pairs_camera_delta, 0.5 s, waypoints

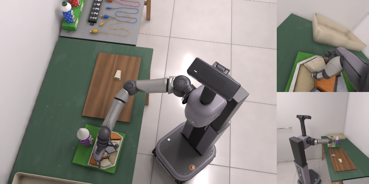R -199 407 1664, 26 64 72, -70 64 -32, 39, tips 13 4 104, 12 75 105, 5 36 62, -8 34 54. Base. Camera 2614, -1 -45 -89

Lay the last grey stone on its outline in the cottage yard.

position x=+13 y=-61 z=-13 rotation rx=-0.9 ry=+2.6 rz=+4.2 grip=+9 thumb thumb_x=+0 thumb_y=-6 thumb_z=+0 index index_x=+0 index_y=+6 index_z=+0 middle middle_x=+0 middle_y=+0 middle_z=+0 ring ring_x=+0 ring_y=+0 ring_z=+1 | base forward=+0 left=+0 turn_left=+0.0
